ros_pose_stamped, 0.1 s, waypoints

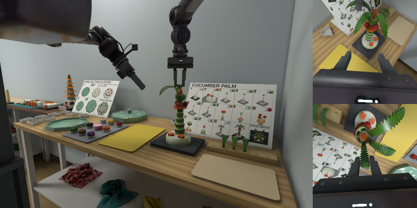R 507 -268 1049, 11 3 -99, -38 93 -1, 25. L 404 -127 1044, 30 -57 -76, -89 -45 0, 70. Base. Camera -249 -471 1095, 91 38 -18, 39 -92 0
right_pose: {position: {x: 0.5073, y: -0.2680, z: 1.0486}, orientation: {x: -0.191, y: 0.980, z: 0.006, w: 0.059}}
right_gripper: {position: 0.0248}
left_pose: {position: {x: 0.4043, y: -0.1269, z: 1.0435}, orientation: {x: 0.801, y: -0.491, z: 0.294, w: 0.177}}
left_gripper: {position: 0.0701}
base: {forward: 0.0000, left: 0.0000, turn_left: 0.000}

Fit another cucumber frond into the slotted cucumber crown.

right_pose: {position: {x: 0.5074, y: -0.2675, z: 1.0495}, orientation: {x: -0.191, y: 0.980, z: 0.002, w: 0.061}}
right_gripper: {position: 0.0298}
left_pose: {position: {x: 0.4046, y: -0.1266, z: 1.0434}, orientation: {x: 0.802, y: -0.492, z: 0.290, w: 0.176}}
base: {forward: -0.0003, left: -0.0003, turn_left: 0.000}
